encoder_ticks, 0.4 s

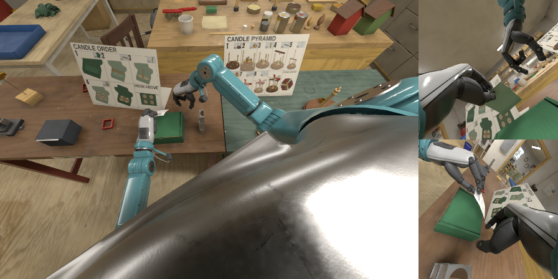R joints 24 23 -16 101 42 -77 -18, 490 -186 160, 3 2 -100, 76 64 3, 22, tips 15 21 124, 15 72 126, 6 44 75. L joints 8 -1 -32 81 8 11 -7, 508 -50 165, 75 -44 -49, -42 26 -87, 0, tips 16 -43 124, 21 -54 124, 4 -53 126. Torso joints 462. Base. Camera 79 -36 649, 38 -26 -89, -56 -83 0
2319,2308,1861,3192,2521,1174,1843,22,15,21,124,15,72,126,6,44,75,2141,2035,1686,2968,2142,2170,1973,0,16,-43,124,21,-54,124,4,-53,126,462,0,0,2048

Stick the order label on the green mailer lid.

2342,2275,1836,3140,2496,1200,1838,22,15,21,125,15,72,126,6,44,75,2160,2061,1652,2902,2181,2234,1948,1,16,-53,120,20,-46,122,4,-48,123,462,0,0,2048
